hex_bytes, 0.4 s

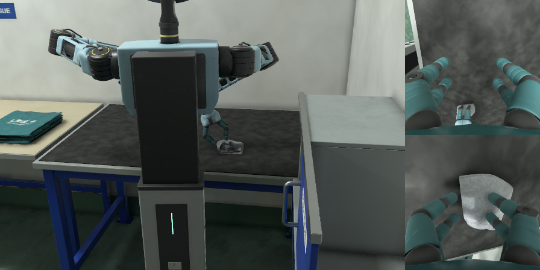R 54 705 1695, 34 94 2, 94 -34 4, 45, tips 19 -30 131, 19 31 131, -19 30 131, -19 -30 131. L -278 567 1736, 0 100 0, 3 0 100, 69, tips 19 43 131, 19 -43 131, -19 -43 131, -19 43 131. Base. Camera 1562, -1 38 93, 100 2 0

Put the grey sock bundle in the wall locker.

7F67D18E18177F27EE9A4800800800800800800800800800800800800800800800800800800601800800800800800800800800800800800800800800800
